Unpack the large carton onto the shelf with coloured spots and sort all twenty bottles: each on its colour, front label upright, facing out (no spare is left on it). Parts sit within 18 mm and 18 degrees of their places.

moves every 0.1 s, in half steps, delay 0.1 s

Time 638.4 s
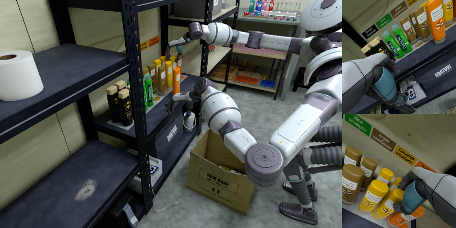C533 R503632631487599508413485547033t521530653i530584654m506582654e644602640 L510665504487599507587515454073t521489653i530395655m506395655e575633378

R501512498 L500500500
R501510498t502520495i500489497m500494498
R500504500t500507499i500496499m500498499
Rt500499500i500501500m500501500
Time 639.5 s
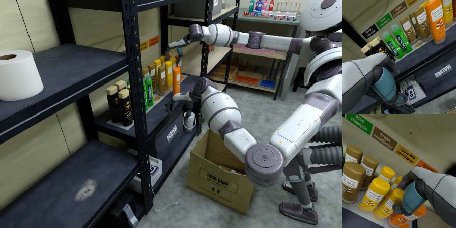C533 R503635630486599508413484546044t521525653i530590654m505589654e645603641 L510665504487599507587515454073t521489653i530395655m506395655e575633378

R500498500 L500500500500502500500
R500482500t501498500i500503500m500503500 L505508504500508496500
R500464500i500502500 L512518507499518491500
R502454501 L521532511502530486500
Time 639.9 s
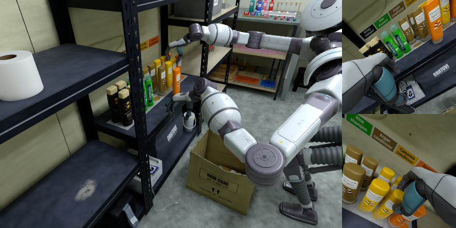C533 R503633630485599508413484546048t521524653i530593654m505593654e645603641 L511667504489599508586513450073t521489653i530395655m506395655e576633378

R505460498t500499500 L530544517504540480500
R525470491499500497500 L541560522503550477500
R550484485497500497500e535488524 L548570525502556479500
R576500480495500496500 L557578524505560483500
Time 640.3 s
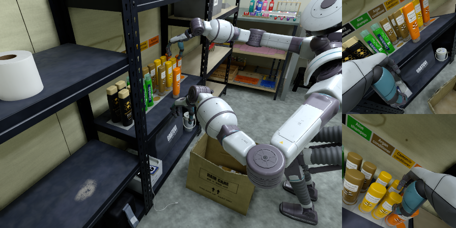C533 R506625629486599507413485546051t522522653i530593654m505594655e645600641 L519677508505599510568503427073t521489653i530395655m506395655e576633377

R593514477494498493500 L561582524506560487500
R602536474492498492500 L567590522507562490500e502530520
R604554475493498491500 L569592523508562492500
R599574477494500489500e572526529 L570596519509562495500
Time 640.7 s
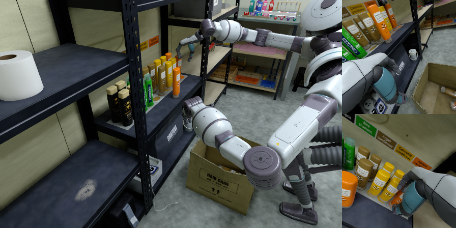C533 R525629624489599504412489546051t522522653i530593654m505594655e659601649 L532694513517598508531502405073t521489653i530395655m506395655e576638380

R589586480495500487500e564528523 L575600517509560495500
R580598482495500487500e560534517 L576598515511560496500
R576602485492500488500e555534513 L579600514512560497500
R578600486494500489500e556534511 L581600513513560499500
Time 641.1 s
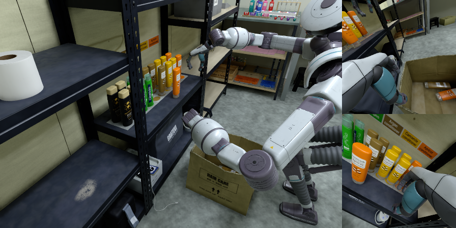C533 R543647620497600501411497546051t522522653i530593654m505594655e673607654 L548714516523597506488509401073t521489653i530395655m506395655e578648387

R580596486494500489500e556528511 L582600511513560499500
R583592483495500487500e559524510 L582598511513558499500
R589586481494500489500e561522509 L583600509513558499500
R591582480494500489500e564520508 L584598508512558498500
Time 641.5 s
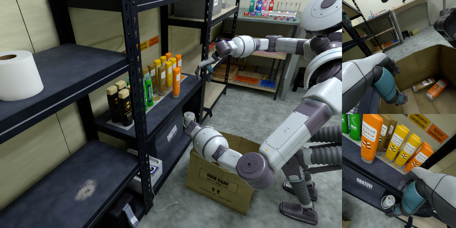C533 R561667617505600497411505546051t522522653i530593654m505594655e685613656 L565734519526596506449519416073t521489653i530395655m506395655e581660397

R591580480496502489500e560518506 L586598507511556500500
R577568483496502489500 L585596506511556500500
R560556487497500492500 L586598502511556500500
R538540492498500495500 L584598501509556499500
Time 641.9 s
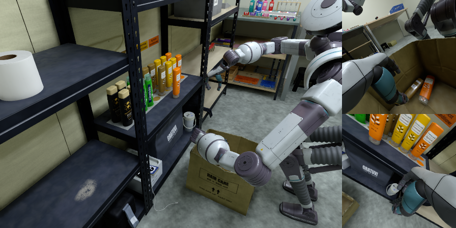C533 R578682613511599494412513547051t522522653i530593654m505594655e697617658 L583755520528596504420526446073t521489653i530395655m506395655e584671409

R523526497497500497500 L585598499510556498500e516540574
R510512498 L582594501510554498500e515536576
L580592497508552497500e520536576
L576592496506552496500e524536582
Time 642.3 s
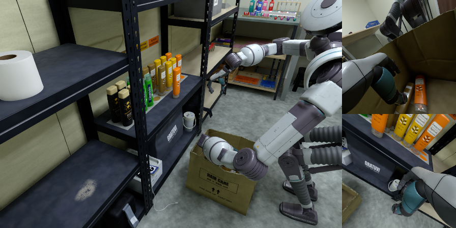C533 R583687612513599493413515546051t522522653i530593654m505594655e701619658 L601775519531595500406530483073t521489653i530395655m506395655e588680424

R500498500 L575592493506552496500e528534588
L573590492504552495500e532532592
L571588491502552494500e537530596
L562580492501548494500
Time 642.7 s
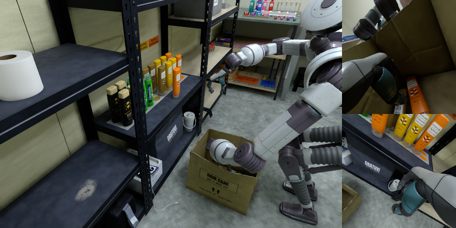C533 R583687612513599493413515546051t522522653i530593654m505594655e701619658 L617794517533594492408534520073t521489653i530395655m506395655e593687442

L551570492500542496500
L534548493498530499500
L519528495498518499500
L507512499499508502500
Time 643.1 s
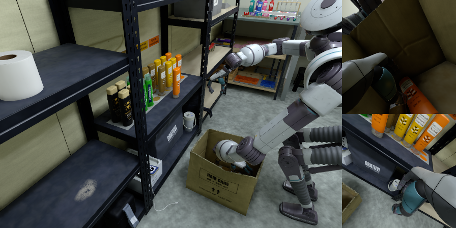C533 R583687612513599493413515546051t522522653i530593654m505594655e701619658 L626806515534593483418537543073t521489653i530395655m506395655e601692459

hold
hold
hold
L498506499
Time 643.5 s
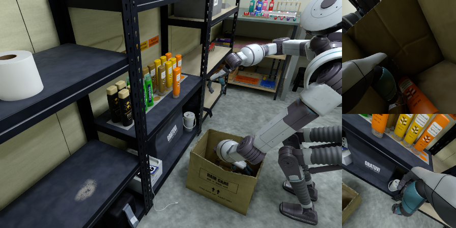C533 R583687612513599493413515546051t522522653i530593654m505594655e701619658 L627807515533593483419537545073t521489653i530395655m506395655e602693461

L496514500
L498522506
L501526509
L504524511
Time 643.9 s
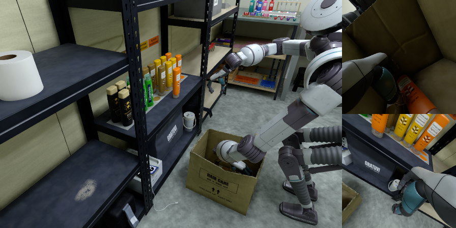C533 R583687612513599493413515546051t522522653i530593654m505594655e701619658 L626811516533593483419537545073t521489653i530395655m506395655e604693464

L502518505
L500514496t503501500
L497508486
L497506472t505502500
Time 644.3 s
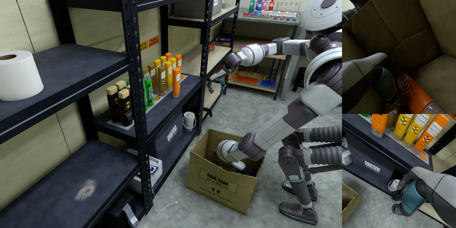C533 R583687612513599493413515546051t522522653i530593654m505594655e701619658 L626813517532593483419536545072t518487653i530395655m506395655e606694468

L492506462t506503500
L491506455t507502501
L490506452t508502501
L492506453e489498474
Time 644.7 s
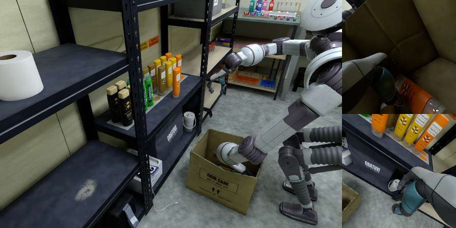C533 R583687612513599493413515546051t522522653i530593654m505594655e701619658 L625813511531594484418535546075t517490653i530395655m506395655e604694462

L493508456t509499501
L495508465t509497501
L498506475
L500496485t508496500
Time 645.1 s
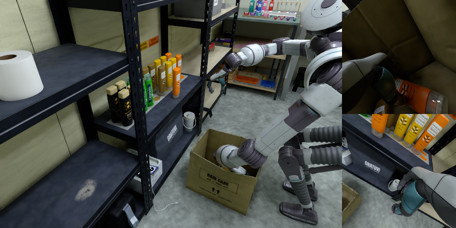C533 R583687612513599493413515546051t522522653i530593654m505594655e701619658 L623813504531594484418535546076t521492653i530395655m506395655e602693455

L502486490t506496500
L502478496
L500476500t497499500
L499484502t494501500
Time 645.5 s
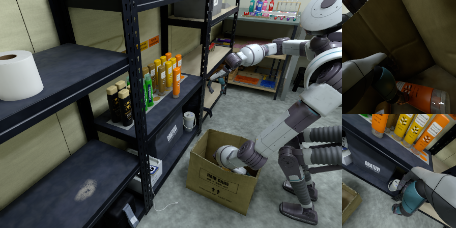C533 R583687612513599493413515546051t522522653i530593654m505594655e701619658 L623810503532593483418536545072t528488653i530395655m506395655e601692452

hold
hold
hold
L498500499503506503500t499500500
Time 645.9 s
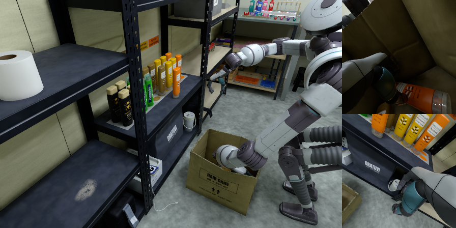C533 R583687612513599493413515546051t522522653i530593654m505594655e701619658 L623809503533593483419537545073t522489653i530395655m506395655e600692451

L498498499506516507500
L496496500508526512500
L496496500511532515500
L494494498515538520500e475484487
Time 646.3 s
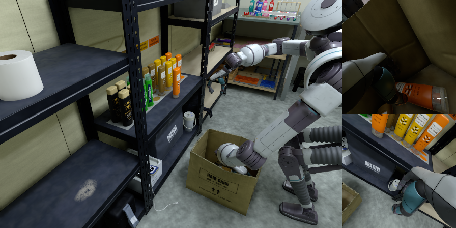C533 R583687612513599493413515546051t522522653i530593654m505594655e701619658 L622808503524596483423530557073t521489653i530395655m506395655e599691450

L495494496518540519500
L493498497519540517500
L495506496520538515500
L495510496522538516500
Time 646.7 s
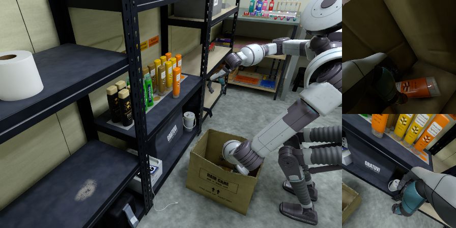C533 R583687612513599493413515546051t522522653i530593654m505594655e701619658 L620808502508599492440512579073t521489653i530395655m506395655e594688447

L496512494522538516500
L499510493520534513500
L503508493518528508500
L503506493513520506500
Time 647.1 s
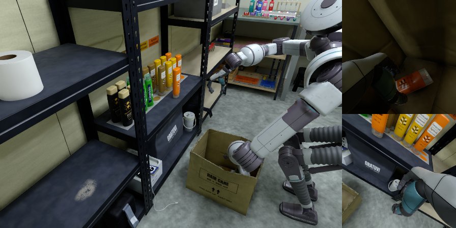C533 R583687612513599493413515546051t522522653i530593654m505594655e701619658 L619810502498600506462493592073t521489653i530395655m506395655e592686443

L503508493509512504500
L503524499
L501542498
L502548501
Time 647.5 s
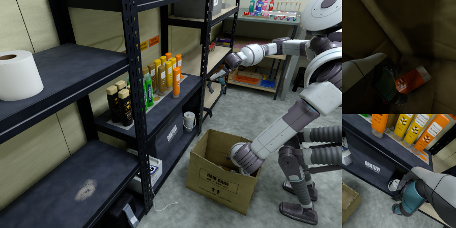C533 R583687612513599493413515546051t522522653i530593654m505594655e701619658 L620814501497599512469487594073t521489653i530395655m506395655e591686440

L500544500t500499500i500501500m500502500
L500534500t500497500i500502500m500501500
L501526498t500499500i500501500m500501500
Lt500496500i500504500m500504500
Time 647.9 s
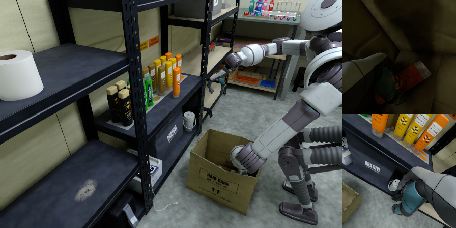C533 R583687612513599493413515546051t522522653i530593654m505594655e701619658 L620822501497599512469488594071t522487653i530397655m506396655e596689444

L500504500t500494500i500507500m500507500
L499500502t500490500i500510500m500510500
Lt500499500i500502500m500502500
Lt500490499i500506499m500502499
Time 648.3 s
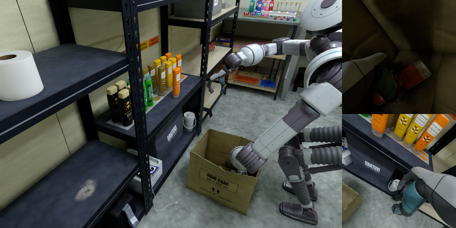C533 R583687612513599493413515546051t522522653i530593654m505594655e701619658 L620823501497599512469488594060t522483654i530403655m506402655e597690444

Lt501476496i499514498m500505498
Lt502466492i499521496m500510497
Lt503468493
Lt503465492i500525495m500514497
hold
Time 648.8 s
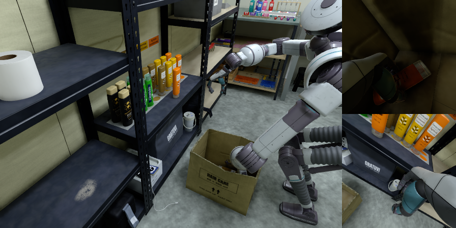C533 R583687612513599493413515546051t522522653i530593654m505594655e701619658 L620823501497599512469488594057t522480653i530403654m506402654e597690445

hold
hold
L500484500e486492496
L500470500
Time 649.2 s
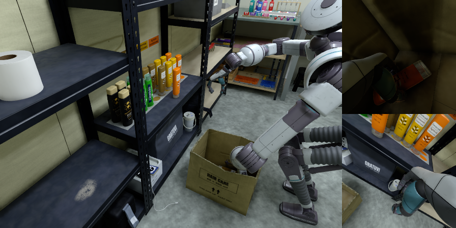C533 R583687612513599493413515546051t522522653i530593654m505594655e701619658 L620823501497599512469488594057t521480653i530404654m506403654e597690445

L498460499
R500500500 L501458498
L497456501
L495458507501500498500
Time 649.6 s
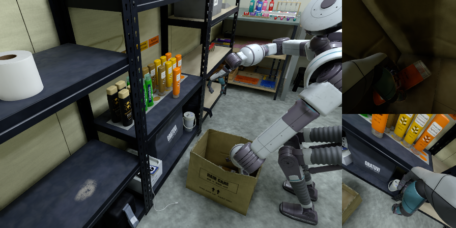C533 R583687612513599493413515546051t522522653i530593654m505594655e701619658 L620815501496599512469487594057t521480653i530404654m506403654e593687442

L490454509500500496500
L486442512501498494500
L477418518501496492500
L470396524502496490500
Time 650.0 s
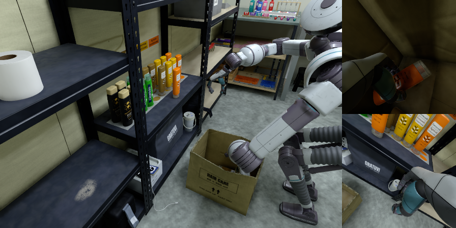C533 R583687612513599493413515546051t522522653i530593654m505594655e701619658 L618804503499599513468488594057t521480653i530404654m506403654e588683439

L464380533503496488500e449450482
R502500501501502498500 L463376534504496486500e448448484
R506500501500508496500 L463374536504496486500e452448486
R512500503499518491500 L465374535504494486500e459452489
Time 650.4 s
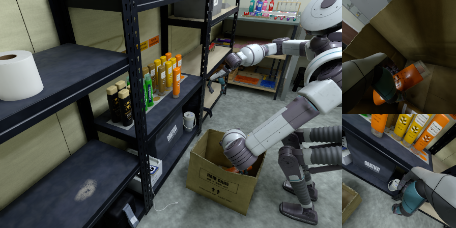C533 R583687612514599493413516547051t522522653i530593654m505594655e701619658 L611780510507599515464488593057t522480653i530404654m506403654e578674434

R522498505499530487500 L466374538504494486500e462454492
R530498506498542480500t500499500i500501500 L470378544504494485500e465458500
R538500508493550475500 L476388551505494483500e470466509
R543498507491556475500m501501500 L480398561507492483500e477472518
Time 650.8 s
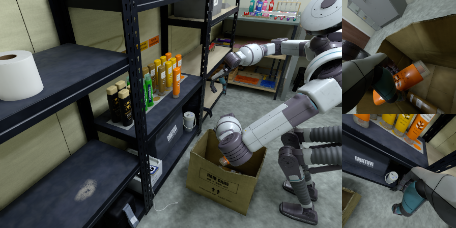C533 R588687613522597487429525566051t521522653i530594654m505594655e698619657 L605754518516597519459489590057t522480653i530404654m506403654e570664432

R546500509489556476500t500499500 L486408572507490483500e483482530
R546500509489556476500i500501500m500501500 L490414585510488482500e486486542
R548500510486558477500t500499500m500501500 L493424597511486481500e491494551
R547500507483558478500t500499500i500501500 L497430610513484480500e496500559
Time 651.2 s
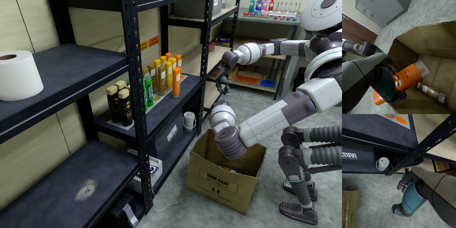C533 R598686614528591468466540585053t521521653i530595654m506595655e697620657 L603735534526593526451490586057t522480653i530404654m506403654e566660437

R549500508481556479500 L501438616513482480500e502506566
R547498507481552479500 L502444616515482480500e506508568
R545496506482550481500 L503448619517482481500e508508567
R544496504482550481500 L503450619518482479500e513510566
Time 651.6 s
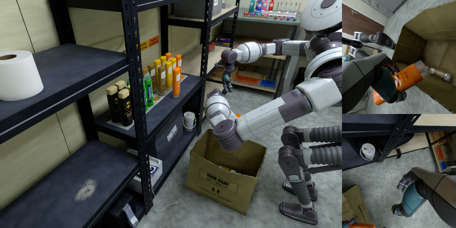C533 R607686614523581447506554584054t521521653i530595654m506596655e701620657 L603723559535586537439490579057t522480653i530404654m506403654e566660451

R546494504481550483500 L503450619519482480500e515510567
R546490504479550482500 L502452616519482482500e516508564
R542488503479544482500 L503456604518484484500e518508555
R534486502481538483500 L502462586516486487500e516506544
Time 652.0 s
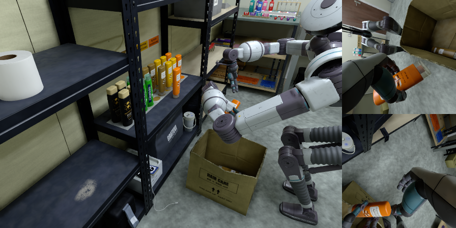C533 R616684614510571430541561568054t521521653i530595654m506596655e710619658 L604712584541575552429491569057t522480653i530404654m506403654e569662465

R524490499486526487500 L500474556512490492500e511504526
R515492500492514492500 L499484532509492495500
R506496501497506497500 L499492513
L498498504
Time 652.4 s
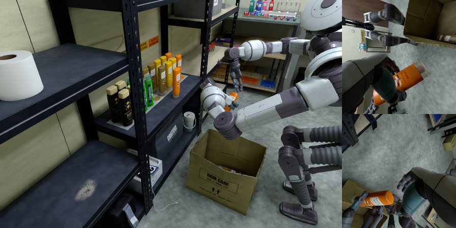C533 R620682614503564424556563555054t521521653i530595654m506596655e715618658 L604707595541569559424491564057t522480653i530404654m506403654e571663473

hold
hold
R491516490498500499500
R482530481
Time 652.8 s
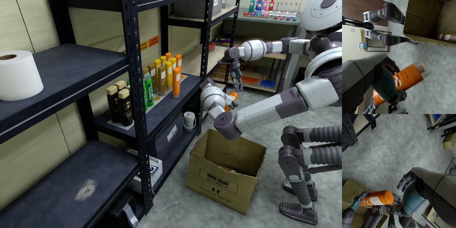C533 R620682614503564423556563554054t521521653i530595654m506596655e716618658 L604707595541569560423490564057t522480653i530404654m506403654e571663473

R478536475498500499500 Lt501464492m501512498
R477532477
R480528481
R483524484t500502500i500499500m500498500e479510498
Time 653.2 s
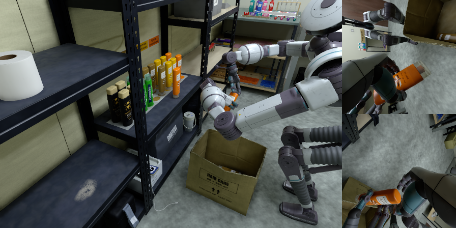C533 R616689609503563422556563553054t521521653i530595654m506596655e711622657 L604707595541569560423490564057t522480653i530404654m507403654e571663473

R488518488t500504500i500496500m500495500
R489514489t500504500
Rt500504500i500499500m500499500
Rt501512498i500494499m500497499
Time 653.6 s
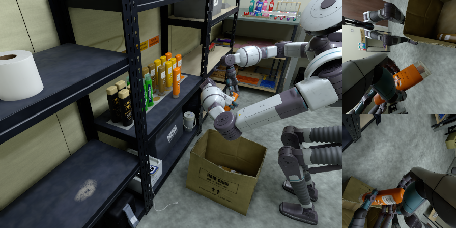C533 R613692607503563423556563554047t521524653i530592654m506591655e707624657 L604707595541569560423490564057t522480653i530404654m507403654e571663473

Rt500499500i500501500m500499500
Rt500507499i500495500m500496499
R500500500t501516496i500488498m500492498
Rt503531491i499479495m500489497
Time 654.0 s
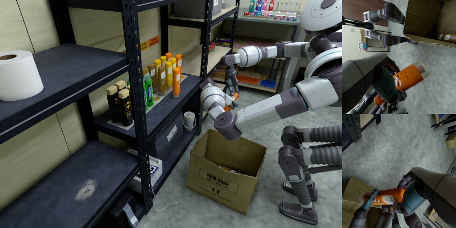C533 R613692607503563423556563554038t522530653i530589654m506589654e707624657 L604707595541569560423490564057t522480653i530404654m507403654e571663473

Rt503529491i499480495m500489497
Rt503529490i499479494m500489497
Rt503530490m500489497
hold
Rm501489497
hold
